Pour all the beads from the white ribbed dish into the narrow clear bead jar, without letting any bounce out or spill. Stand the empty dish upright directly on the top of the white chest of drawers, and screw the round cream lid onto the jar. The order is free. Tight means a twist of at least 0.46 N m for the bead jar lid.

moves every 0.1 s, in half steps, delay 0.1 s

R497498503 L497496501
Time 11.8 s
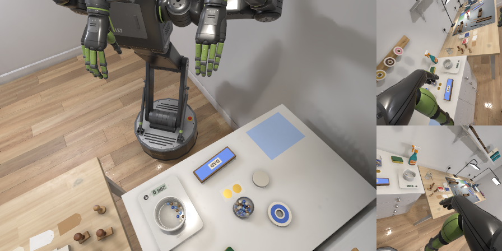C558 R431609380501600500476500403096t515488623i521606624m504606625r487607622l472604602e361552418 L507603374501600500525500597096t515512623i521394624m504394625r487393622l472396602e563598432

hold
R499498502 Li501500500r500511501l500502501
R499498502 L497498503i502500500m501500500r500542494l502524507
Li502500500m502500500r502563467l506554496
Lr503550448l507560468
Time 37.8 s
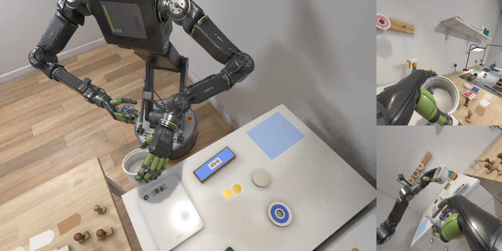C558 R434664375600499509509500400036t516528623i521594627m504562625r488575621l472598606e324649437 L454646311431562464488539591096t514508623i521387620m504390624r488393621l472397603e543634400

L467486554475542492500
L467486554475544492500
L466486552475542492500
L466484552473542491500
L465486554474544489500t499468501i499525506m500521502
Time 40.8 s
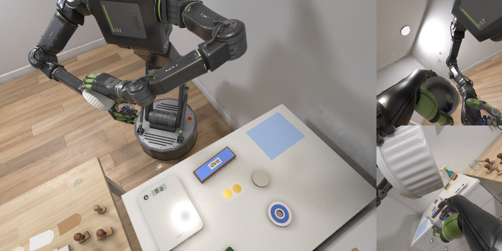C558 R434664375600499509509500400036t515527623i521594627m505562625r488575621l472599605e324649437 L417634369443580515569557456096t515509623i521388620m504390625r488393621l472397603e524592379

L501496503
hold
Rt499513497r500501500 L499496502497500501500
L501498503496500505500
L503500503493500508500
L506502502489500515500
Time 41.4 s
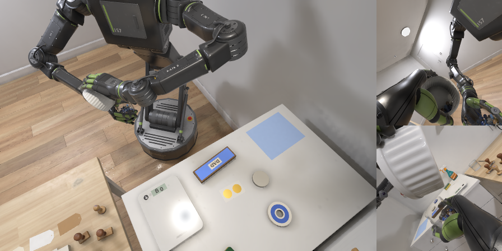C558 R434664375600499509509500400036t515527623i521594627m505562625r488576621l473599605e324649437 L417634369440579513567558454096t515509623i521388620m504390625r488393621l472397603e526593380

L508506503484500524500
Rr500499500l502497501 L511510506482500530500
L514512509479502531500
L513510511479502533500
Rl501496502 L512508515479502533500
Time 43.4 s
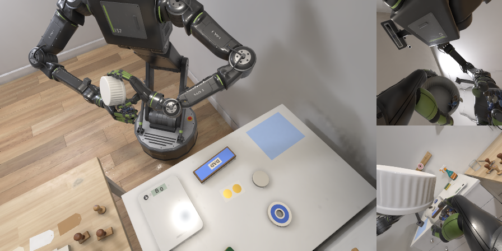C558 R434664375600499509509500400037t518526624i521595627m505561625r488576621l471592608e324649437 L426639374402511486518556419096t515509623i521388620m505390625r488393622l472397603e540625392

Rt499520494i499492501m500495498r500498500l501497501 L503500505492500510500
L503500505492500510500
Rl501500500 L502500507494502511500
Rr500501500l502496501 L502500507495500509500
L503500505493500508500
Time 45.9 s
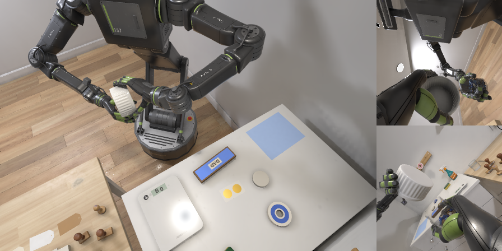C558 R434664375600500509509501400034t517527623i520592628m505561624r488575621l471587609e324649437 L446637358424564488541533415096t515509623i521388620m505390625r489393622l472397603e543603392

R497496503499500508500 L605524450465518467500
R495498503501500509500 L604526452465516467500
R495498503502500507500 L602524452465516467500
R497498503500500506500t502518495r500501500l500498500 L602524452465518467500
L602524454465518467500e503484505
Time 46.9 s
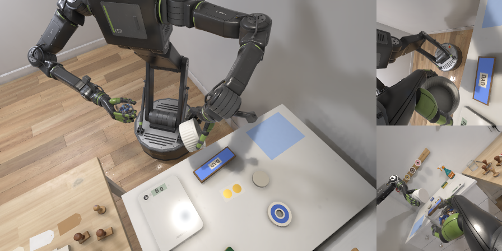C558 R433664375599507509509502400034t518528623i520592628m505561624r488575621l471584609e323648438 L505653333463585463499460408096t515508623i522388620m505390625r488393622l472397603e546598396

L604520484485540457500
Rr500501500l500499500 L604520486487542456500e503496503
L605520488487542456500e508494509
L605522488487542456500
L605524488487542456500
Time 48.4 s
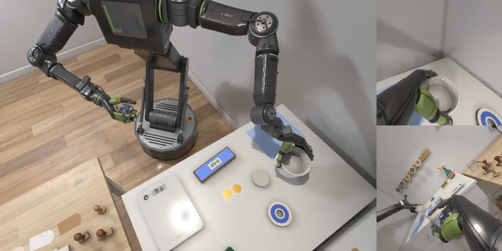C558 R433665376599507509509502400034t518527623i520592628m505561624r488575621l470582608e323648438 L589677317510576436402496480096t514508623i522388620m504390625r488393622l472397603e556607411

Rm500496499l502495501 L539536492491512489500
L524530497494508492500
Rr500501500 L510520501
Rl501499500 L501510503500502500500
L499502504
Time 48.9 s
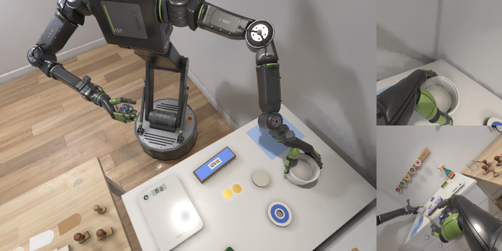C558 R433665375599507509509502400034t519528623i520592628m505561624r488575621l471580609e323648438 L596685315510572431401501487096t514508623i521388620m504390625r488393622l472397603e554610407

hold
hold
Rt499517496r500499500l501498500 L497496503501500498500
hold
hold
L499500504t500467501
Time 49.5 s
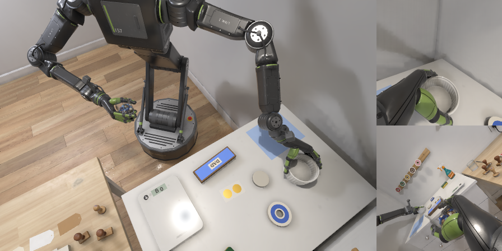C558 R433665376599507509509502400034t518527623i520592628m505561624r488575621l471580609e323648438 L596685315510572432401501487096t514508623i521388620m504390625r488393622l472397603e554610407

L499504504
Rt500518495r500501500 L499504504
L497504503
L497504501
L499504502
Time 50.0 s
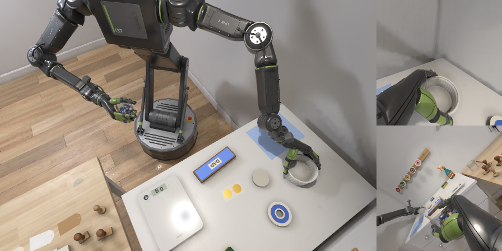C558 R433664376599507509509502400034t518527623i520592628m505561625r488575621l471580609e323648438 L596688315510572432401501487096t515508623i521388620m504390625r488393622l472397603e553611405

L499504504
Rr500499500 L499494504
hold
hold
hold
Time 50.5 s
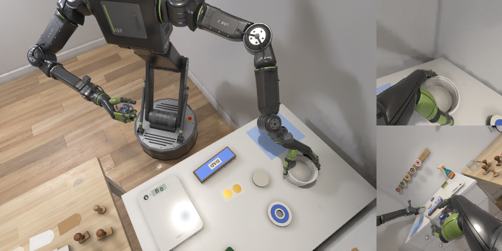C558 R433665376599507509509502400034t518528623i520592628m505561625r488575621l471580609e323648438 L596688315510572432401501487096t516508623i521388620m504390625r488393622l472397603e553611405

hold
Rr500501500
Lt497476502i501521506m500516502r501509502l500501501
L499496504t499492502i500507503m500505501r500503501l500500501
Lt500501500i500499499m500499499r500499499l500499499
Lt500502500i500498498m500497498r500497498l500497497
Rr500499500 Lt500503500i500496497m500495497r500495497l500495497
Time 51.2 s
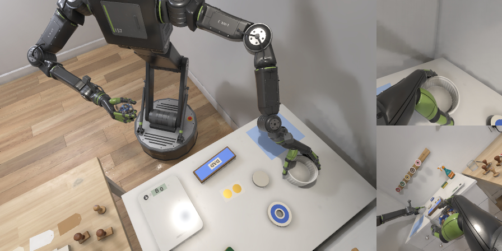C558 R433664376599507509509502400034t518528623i520592628m505561625r488575621l471580609e323648438 L596688315510572432401501487096t516512623i521386619m504389624r488392621l472398604e553611405

Lt500512494i500485488m500485488r500485490l498481485
Lt501521486i500484487m500490491r500490493l498483487
Lt499516489i500491492r500492494l499491492
Lt496506495i500501501r500496498
Rr500501500l500499500 Lt499500499i500507506
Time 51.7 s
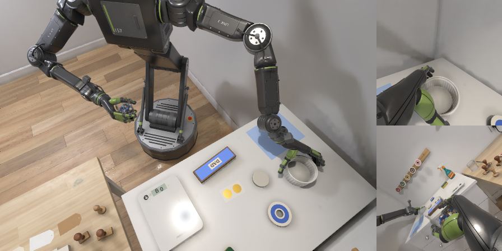C558 R433664376599507509509502400034t518528623i520592628m505561625r488574621l471580609e323648438 L596688315510572432401501487096t516531612i521370607m504377614r488379612l471381591e553611405

Lt500498501i500507506r500499499l500499500
hold
hold
hold
Rr500499500
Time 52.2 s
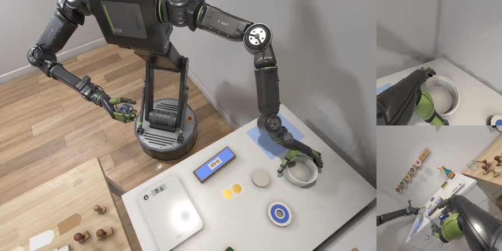C558 R433664376599507509509502400034t518528623i520592628m505561625r488575621l470580609e323648438 L596688315510572432401501487096t515529613i521378613m504377614r488377611l471382592e553611405

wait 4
Rr500501500
hold
hold
hold
L499492504
Rr500499500 L498484506
L497472508
L497462509
L496454511
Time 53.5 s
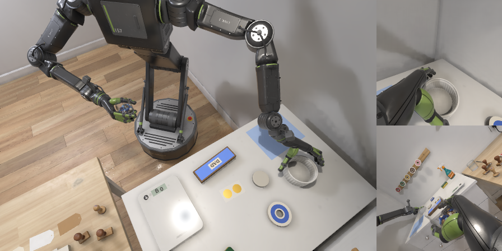C558 R433664376599507509509502400034t518528623i520592628m505561625r488575621l470580609e323648438 L596683316510572432401502487096t515529613i521378613m504377614r487377611l471382591e555610409

L494448513
Rr500501500 L487448508506504500500
L478454503515508501500
L460464495525512500500l500499499
L445474488537516497500
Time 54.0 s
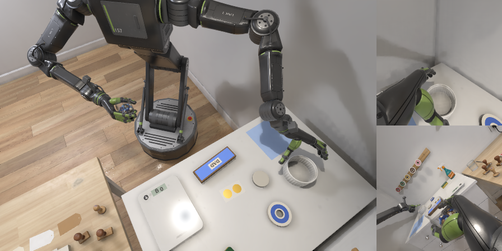C558 R433664376599507509509502400034t518528623i520592628m505561625r488575621l470580609e323648438 L591672318507580440400503492096t515529613i521378613m504377614r487377611l471382591e558607415

L434482478543520497500
Rr500499500 L427492474549522497500
L424506475551522498500
L428516476549522497500
L437526481543520497500
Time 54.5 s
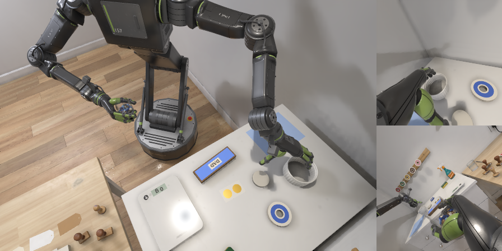C558 R433665375599507509509502400034t518528623i520592628m505561625r488575621l470580609e323648438 L571673312500598480401503515096t515529613i521378613m504377614r488377611l471381591e549604399

L446530484534516499500
Rr500501500 L463522490523510499500
L477512494515506499500
L489504501507504498500
hold
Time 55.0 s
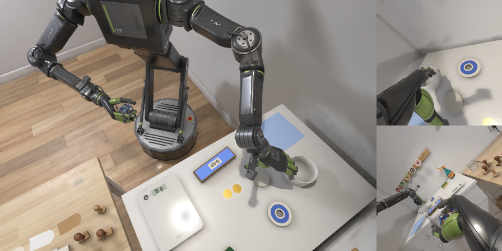C558 R433664375599507509509502400034t518528623i520592628m505561625r488575621l470580609e323648438 L562679310500600500403500524096t515529613i521378613m504377614r488377611l471381591e540606389

hold
Rr500499500 L499496502
hold
Lt500498502i501502502m500501501r500502501
Lt501494505i502507506m501505504r500524507l500506505
Lt501489508i502512509m502511508r500563496l503539516
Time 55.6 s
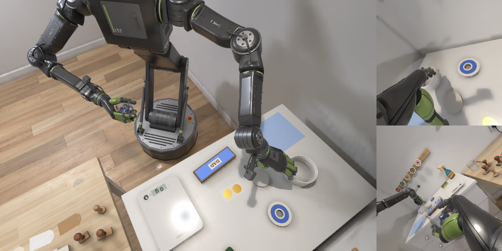C558 R433665375599507509509502400034t518528623i520592628m505561625r488574621l470580609e323648438 L562679310500600500403500525096t515527615i522380616m504378616r488384614l471383592e540606389

Rr500501500 Lt498486507i502514508m502514509r502574469l507571499
Lt500489505i501510505m501512507r503552452l507568465
Lr502520465l504538456
Lt501498501l502508473
hold
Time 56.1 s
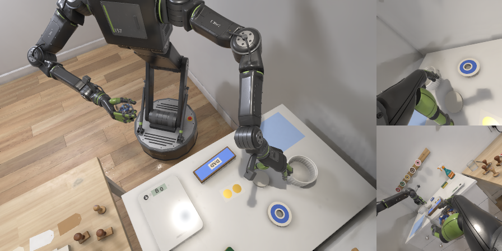C558 R433664376599507509509502400034t518528623i520592628m504561625r488575621l470580609e323648438 L562679310500600500403500525096t515512623i523394624m506394625r490460571l478462564e540606389

Lr500500498l501500498
Rr500499500 Lr500500498l501500498
Lr500500498
Lr500500498l500500498
Lr500500498
Lr500500498
Rr500501500 Ll500499499
hold
hold
hold
hold
Rr500499500
hold
hold
hold
hold
Rr500501500
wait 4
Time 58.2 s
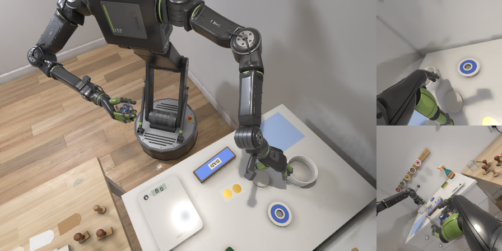C558 R433664376599507509509502400035t518527623i520593627m504561624r488574621l470580609e323648438 L562679310500600500403500525096t515512623i523394624m506394625r490460567l479461560e540606389

Ri499494501r500499500
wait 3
L497498503t500497501i500502501m500501500
Ri500492501r500501500 L497504503t500490502i500509502m500510500
L497514503t500491501i500509501
L496528501m500505500
L493540502t500498500i501500500m500501500
L493544502t500489501i500505501m500506500r500499498l500500498
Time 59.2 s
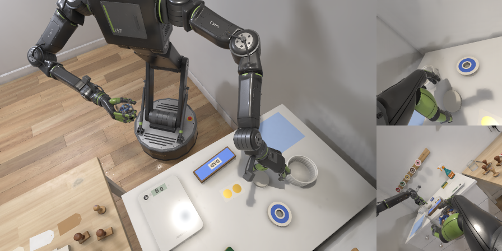C558 R433664376599507509509502400034t518527623i520591628m504561625r488575621l470580609e323648438 L562684310500600500403500525085t515503624i523403625m506403625r490460567l479461560e538608388

L493542502t499500500i500501500m501502500r500500499l501500500
Ri500495501r500499500 L495530503t500502500
L495518503t500505499m500498500r500500501l500500501
L497506503
L499500504
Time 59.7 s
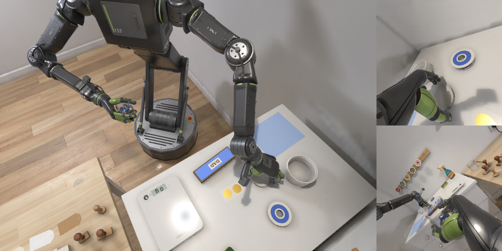C558 R433664375599507509509502400035t518527623i520593627m504561624r488575621l470580609e323648438 L561694310500600500403500524082t515502625i524404625m506405625r490460566l479461560e536612386

Ri500491501r500501500
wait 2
Ri500496501r500499500
hold
L497494503
Ri500491501r500501500l500499500
hold
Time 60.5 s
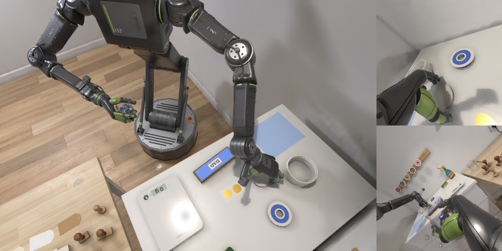C558 R433664376599507509509502400034t518527623i520592628m504561624r488575621l470580609e323648438 L560694310500600500403500524083t515502624i524404625m506404625r490460566l478461560e536612386

hold
Ri500495501r500499500 L499498502
L499502502
L497506501
Ri500492501r500501500 L497506503
L497506503
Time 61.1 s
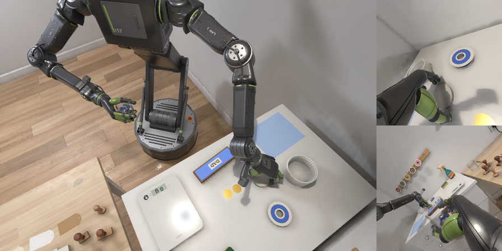C558 R433664375599507509509502400035t517527623i520593628m504561624r488574621l470580609e323648438 L560695310500600500403500524083t515502624i524404625m506404625r490460566l478461560e535613386

L499506504500502500500
L499506502
Rt501517496i500495501r500499500 L499504502
L497496503
Lm501499500
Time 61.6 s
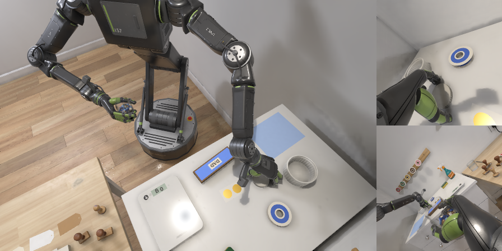C558 R433664376599507509509502400035t517527623i520593628m504561624r488575621l470580609e323648438 L560696310500600500403500525083t515502624i524404625m506404625r490460566l478461560e535614385

hold
Ri500491501r500501500
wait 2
Rt502518495i500496500r500499500 L499496502t500493500i500505500m500505500
hold
Lt500494500i500505500m500505500
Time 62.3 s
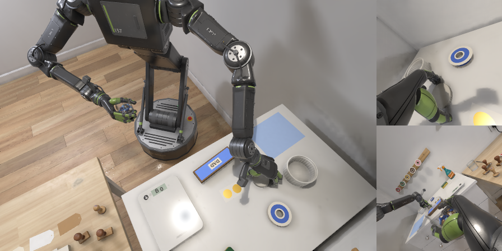C558 R433664376599507509509502400033t518528623i520590627m504561625r488575621l470580609e323648438 L560696310500600500403500525077t515499624i524407625m507407625r490460566l478461560e535614385

Rt501516496m500495498r500501500 Lt500494500i500505500m500505500
Lt500494500i500505500m500505500
Lt500494500i500505500m500505500
Lt500494500i500505500m500505500
Rt500516496r500499500 Lt500494500i500505500m500505500
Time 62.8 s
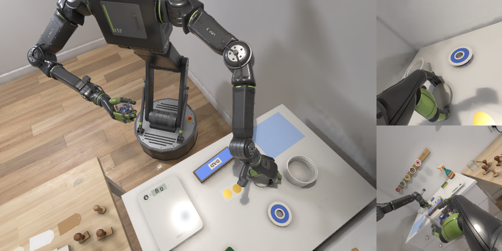C558 R433664376599507509509502400032t518528622i520590627m504561624r488575621l470580609e323648438 L560696310500600500403500525062t515492624i523414625m507414625r490460566l478461560e535614385

Lt500494500i500505500m500505500
Lt500500501i500505500m499500500
Lt501485499i500506500m500506499r500500499l501500499
Lt502469495i499513499m500514497r500500497l501500497
Lt503456488i498519497m500520495
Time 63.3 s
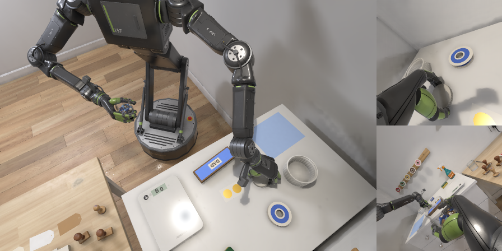C558 R433664376599507509509502400032t518528622i520590627m504561624r488574621l470580609e323648438 L560696310500600500403500525056t515490624i524419626m506418625r490460566l479461559e535614385

Li498520497r500500497l501500497
Lt503458488i498523496m499522494r500500497l501500497
hold
Lr500500497l500500498
hold
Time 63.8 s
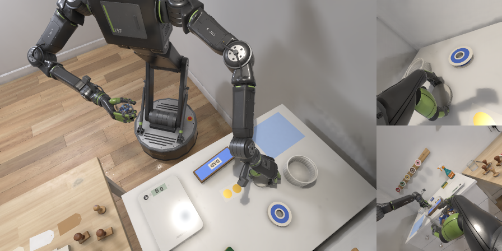C558 R433664376599507509509502400032t518528622i520590627m504561624r488574621l470580609e323648438 L560696310500600500403500525054t515487624i524419626m506418625r490460560l479461554e535614385

Lr500499497l500500498
L496494505500498500500
L491488508498494499500
L479476512498488499500r500499498l500499499
L467462518500482500500
L455450523500476500500
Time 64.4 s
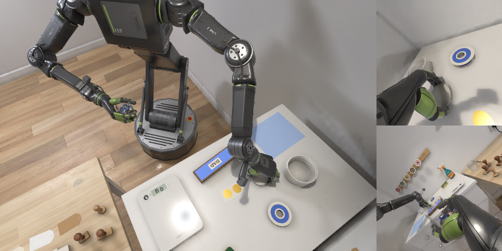C558 R433665375599507509509502400032t518528622i520590627m504561624r488574621l470580609e323648438 L557693311500600500402500519054t515487624i524419626m506418625r490459557l479460552e536611386

L447440527500470500500r499499499l500499499
Rt499516496r500501500l502499500 L442438529500466500500
L441440533500464500500
L441444537499460504500
L444452542500454506500
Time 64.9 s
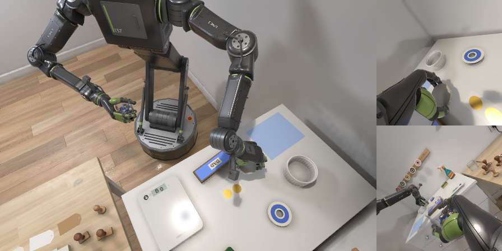C558 R433664376599507509509502400032t518528622i520590627m504561624r488575621l471580609e323648438 L543678319499600499401499489054t515487624i524419626m506418625r490458556l478459551e537604386

L446462549501448509500
Ri499496501r500499500 L447468552498444512500
L448472554497440514500
L448472556499440515500
L448472556500440513500e510490509
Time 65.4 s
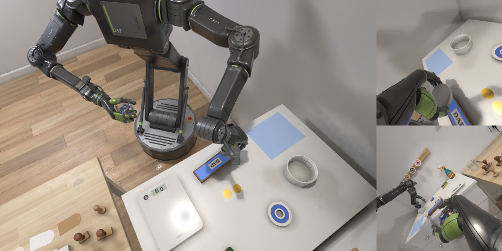C558 R433664376599507509509502400033t517528622i520592627m504561624r488575621l471580609e323648438 L528669332491599495419490442054t515487624i524419626m506418625r490458556l478459551e538602388

L448474556499440515500
L446474556499440515500
Ri500493501r500501500l500499501 L446472556500440513500
L439470551501444511500
L427466543502448507500
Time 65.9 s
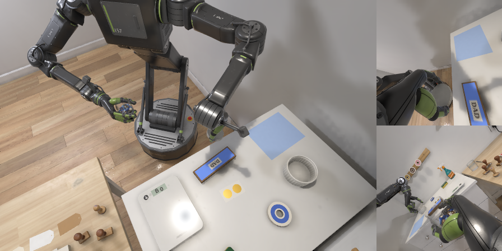C558 R433664376599507509509502400033t517528622i519591627m504561624r488575621l470581609e323648438 L514662346485598488464483408054t515487624i524419626m506418625r490458556l478459551e544601393

L413458532506452502500
L398452521509458497500
Rt501516496i500494501r500499500 L390450514511462493500e453480457
L387448511511464491500e444474454
L388450514513464494500e442476458
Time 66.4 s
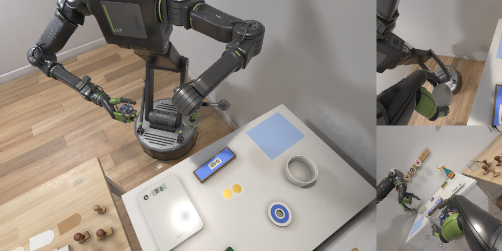C558 R433664375599507509509503400034t517528623i519591627m504561624r488575621l470581609e323648438 L488650352493599490503490401054t515487624i524419626m506418625r490458556l478459551e535596385

L390454514513464494500e441480462
L395460518508466494500e444480467
Rm500496499r500501500l502499500 L399472524506468496500e455484477
L405484532504468499500e464490482
L412494536501468503500e475494487
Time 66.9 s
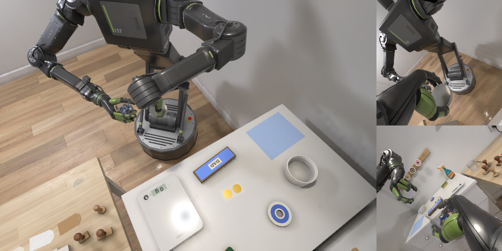C558 R433664376599507509509502400034t517528623i519592627m504561624r488575621l470581609e323648438 L460640358501600499534499406054t515487624i524419626m506418625r490458556l478459551e521592378

L418500538499468502500e480494491
L417502540499470502500
Rr500499500l501499500 L417502540499470502500t504458487i497523495r500499500
L419502541497470503500
L427506535497472503500
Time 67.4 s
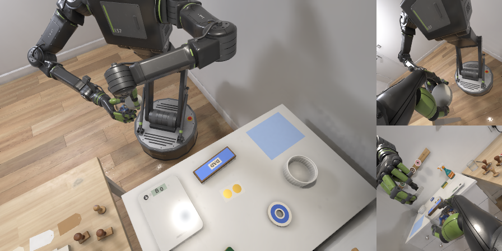C558 R433664376599507509509502400034t517528623i520592627m504561624r488575621l470581609e323648438 L438640368501600500559499420054t515487624i524419625m506418625r490458556l478459551e515589375

L440510529499478502500
L457512522499484502500
Rr500501500 L474516515499490502500
L487514508499494502500
L496510505499498502500
